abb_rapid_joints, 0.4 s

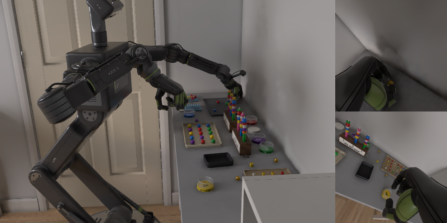R joints 82 80 -57 132 81 -82 43, 390 -285 239, 0 1 -100, 99 16 0, 13, tips 17 27 106, 18 67 107, 7 44 74, -10 40 66, -21 39 60. L joints 77 62 -98 65 51 -55 104, 568 579 2, 25 -7 -97, -25 -97 0, 2, tips 17 -34 106, 18 -58 108, 7 -43 69, -9 -41 61, -21 -40 55. Torso joints 373. Base. Camera 673 -1431 660, -24 91 -34, 97 24 -4
T_ROB_R: MoveAbsJ [81.8,80.3,-56.8,132.0,80.9,-81.6,42.6], vmax, fine, tool0;
T_ROB_R: g_MoveTo 12.9;
T_ROB_R: Set_thumb [17.2,27.2,106.5];
T_ROB_R: Set_index [17.5,66.6,107.5];
T_ROB_R: Set_middle [6.6,43.7,74.1];
T_ROB_R: Set_ring [-9.6,40.0,65.9];
T_ROB_R: Set_little [-21.4,38.5,59.9];
T_ROB_L: MoveAbsJ [76.7,61.7,-98.0,64.9,50.9,-55.2,103.8], vmax, fine, tool0;
T_ROB_L: g_MoveTo 2.3;
T_ROB_L: Set_thumb [17.5,-33.5,106.1];
T_ROB_L: Set_index [18.2,-58.5,108.1];
T_ROB_L: Set_middle [6.6,-43.2,68.9];
T_ROB_L: Set_ring [-9.5,-40.8,61.3];
T_ROB_L: Set_little [-21.3,-39.7,55.4];
Set_torso [372.8];
Set_base [0.0,0.0,0.0];

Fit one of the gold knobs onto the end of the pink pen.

T_ROB_R: MoveAbsJ [81.8,80.4,-56.8,132.0,80.9,-81.6,42.6], vmax, fine, tool0;
T_ROB_R: g_MoveTo 13.1;
T_ROB_R: Set_thumb [17.1,26.6,106.4];
T_ROB_R: Set_index [17.5,66.6,107.4];
T_ROB_R: Set_middle [6.6,43.8,73.6];
T_ROB_R: Set_ring [-9.6,40.6,65.4];
T_ROB_R: Set_little [-21.3,38.6,59.9];
T_ROB_L: MoveAbsJ [80.9,64.8,-95.7,70.1,51.5,-60.9,100.8], vmax, fine, tool0;
T_ROB_L: g_MoveTo 0.0;
T_ROB_L: Set_thumb [17.5,-34.7,105.4];
T_ROB_L: Set_index [18.2,-55.6,106.9];
T_ROB_L: Set_middle [6.6,-44.2,68.0];
T_ROB_L: Set_ring [-10.5,-41.2,60.7];
T_ROB_L: Set_little [-21.1,-39.6,55.6];
Set_base [-0.1,-0.2,0.0];
